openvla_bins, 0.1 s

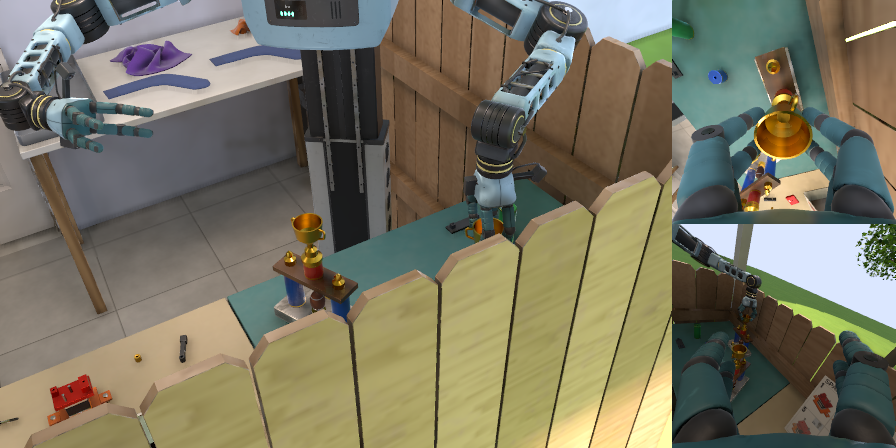R -358 -159 1107, 93 23 -29, -35 30 -89, 112, tips 19 -66 131, 19 66 131, -19 66 131, -19 -66 131. L 274 13 1189, 7 78 62, 13 61 -78, 38, tips 19 26 131, 19 -28 131, -19 -28 131, -19 26 131. Base. Camera 1035, -8 -78 -62

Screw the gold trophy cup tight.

128 128 128 128 128 128 255 128 128 128 128 128 128 128 128 128 128 128 128 128 128 128 130 139 137 50 128 128 128 128 128 128 128 129 128 128 128 128 128 128 128
